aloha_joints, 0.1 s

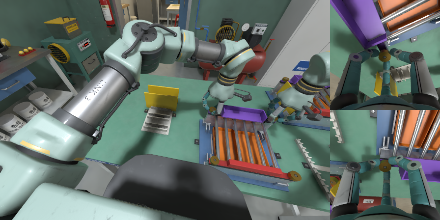R joints 98 59 -94 94 -123 113 112, 501 -378 924, 0 0 -100, 40 92 0, 27, tips 0 -21 145, 21 5 145, -16 15 145. L joints 106 -10 -108 67 -95 93 -129, 501 -127 924, 0 0 -100, -99 -11 0, 28, tips 0 22 146, 17 -14 147, -21 -7 146. Torso joints 298. Base. Camera 103 12 1330, 65 13 -75, 19 -98 0
[1.851, -0.171, -1.892, 1.172, -1.652, 1.618, -2.259, 0.20, 0.000, 0.022, 0.146, 0.017, -0.014, 0.147, -0.021, -0.007, 0.146, 1.706, 1.025, -1.636, 1.649, -2.147, 1.972, 1.959, 0.19, 0.000, -0.021, 0.145, 0.021, 0.005, 0.145, -0.016, 0.015, 0.145, 0.298, 0.000, 0.000, 0.000]

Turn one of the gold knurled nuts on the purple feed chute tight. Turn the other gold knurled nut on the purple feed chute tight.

[1.850, -0.171, -1.892, 1.173, -1.652, 1.618, -2.260, 0.24, 0.000, 0.023, 0.146, 0.021, -0.016, 0.147, -0.022, -0.009, 0.146, 1.706, 1.024, -1.636, 1.649, -2.147, 1.973, 1.960, 0.19, 0.000, -0.022, 0.145, 0.020, 0.006, 0.145, -0.016, 0.014, 0.145, 0.298, 0.000, 0.000, 0.000]
